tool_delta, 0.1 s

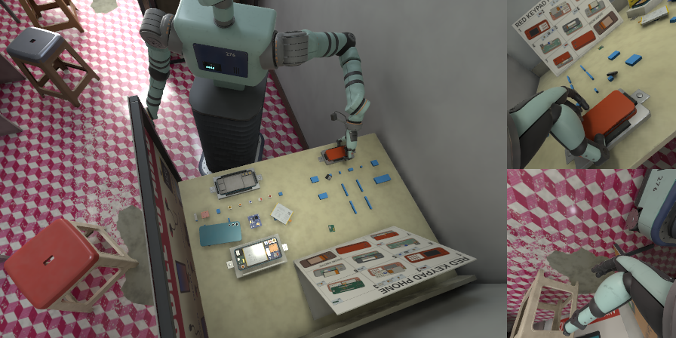R -574 1291 726, -65 27 -71, 48 87 -11, 81, tips 13 -10 103, 18 89 104, 3 90 105. L 419 916 510, -18 98 -5, -27 0 96, 30, tips 12 -10 91, 13 -69 91, 5 -38 54. Base. Camera 1759, 5 91 42, 100 -6 0

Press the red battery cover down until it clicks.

R500500500500500500500 L500500500500500500501t500500500i500500500m500500505 B500500500
